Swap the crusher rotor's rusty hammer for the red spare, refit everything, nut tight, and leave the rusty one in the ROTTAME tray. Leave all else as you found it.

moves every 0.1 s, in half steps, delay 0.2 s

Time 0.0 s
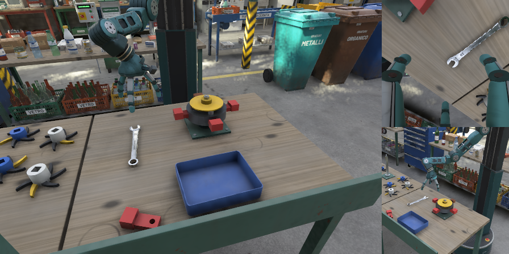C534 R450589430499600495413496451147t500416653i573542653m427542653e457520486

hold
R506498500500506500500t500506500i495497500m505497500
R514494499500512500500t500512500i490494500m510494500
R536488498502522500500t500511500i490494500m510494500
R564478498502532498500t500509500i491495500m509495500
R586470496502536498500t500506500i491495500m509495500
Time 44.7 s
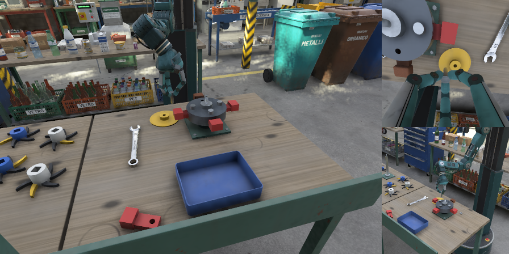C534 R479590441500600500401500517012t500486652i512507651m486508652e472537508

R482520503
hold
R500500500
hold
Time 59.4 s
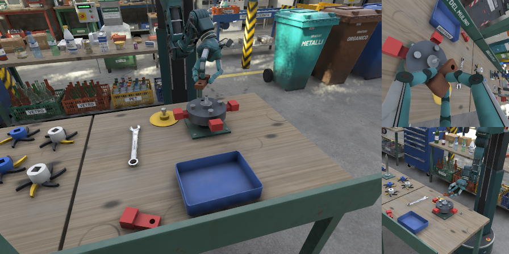C534 R512574440475564428407463499028t500471652i508505646m475514652e486571527

Rt499529486m534475475 B503500500
Rt499529486m534475475 B511500500
Ri489493493m534475475 B523500500
Rt499529485m534474475 B536500500
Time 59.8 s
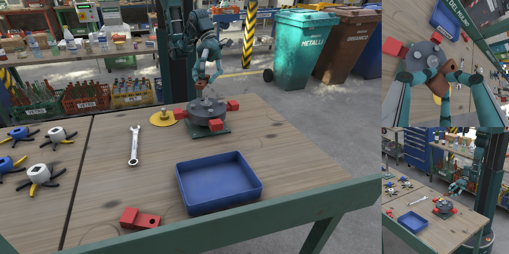C534 R512574439475564427407463499028t500471652i508505646m475514652e486571527

Rt499529485m534474475 B546500500
Rm534474475 B554500501
Rt499529486i489494493m534474475 B560500501
Rm534474475 B564500501
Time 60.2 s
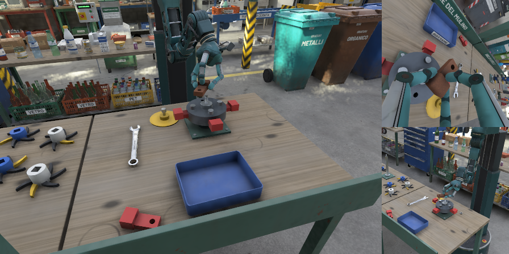C534 R510574423475564427407463499028t500471652i508505646m475514652e485571513

Rt499529486m534474475 B565500500
Ri490494494m534474475 B563500500
Rm534474475 B559500500
Rm533474475 B552500500
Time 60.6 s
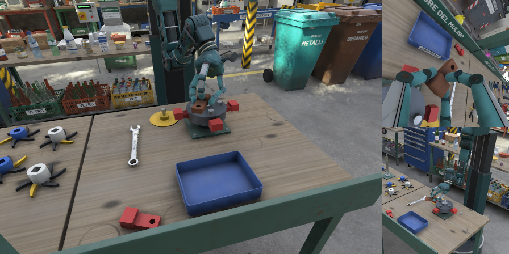C534 R508574395475564427407463498028t500471652i508505646m475514652e483571486

Rm533474475 B544500500
Rm533474475 B534500500
Rt499529485m533474475 B523500501
Rt499529485m533474475 B510500501
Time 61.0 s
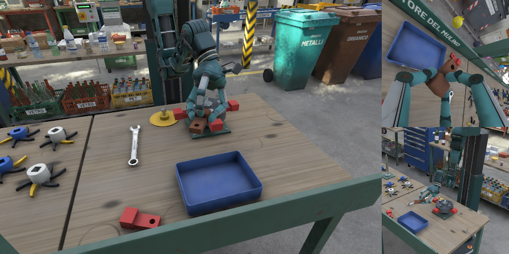C534 R507575373475564428407463498028t500471652i509505646m475514652e481571463

Rt499529485m533474475
Rt499529485i491495494m533474475
Rt499529486m533474475
Rt499529485m533474475
